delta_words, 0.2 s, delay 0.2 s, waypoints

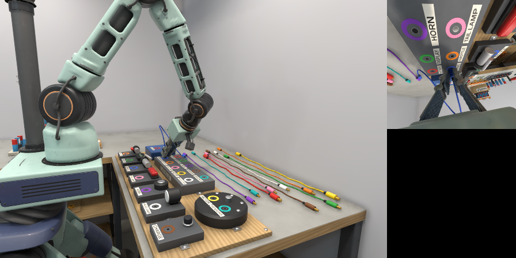R -102 248 878, -45 71 55, -78 0 -63, 11. Base. Camera 309, 0 17 99, 100 -1 0

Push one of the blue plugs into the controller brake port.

R left 1 tipaway 0 open 15 B500500500
